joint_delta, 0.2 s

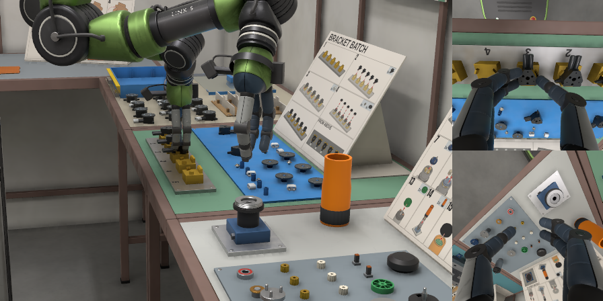R joints 29 -6 115 -42 -107 -99, 333 -441 993, 0 0 -100, 55 84 0, 38, tips 0 -28 145, 12 27 147, -12 27 147. L joints -39 -11 96 -33 -107 -59, 323 97 852, 0 0 -100, 7 100 0, 24, tips 0 22 146, 12 -17 146, -12 -21 146. Torso joints 778. Base. Camera 13 -1514 1311, 24 93 -28, 97 -25 2

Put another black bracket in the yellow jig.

R500500500500500500501t500500500i500500500m500500500 L500499503499499497502t500501500i500499500m500498500 B500500500
